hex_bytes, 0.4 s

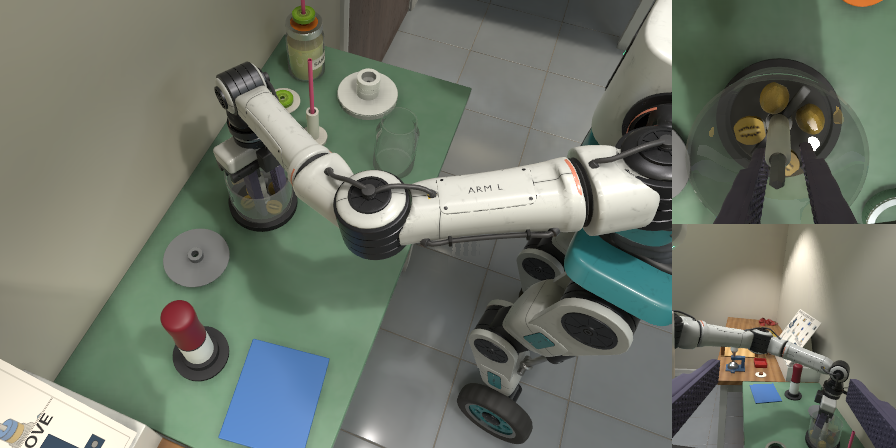R 291 424 838, -57 13 -81, -82 1 58, 128. L -116 858 563, 8 99 -10, 77 1 64, 33. Base. Camera 897, 0 86 51, 100 0 0

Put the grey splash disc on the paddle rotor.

80080080080080080000079A7F05178008047F3BE3800800800
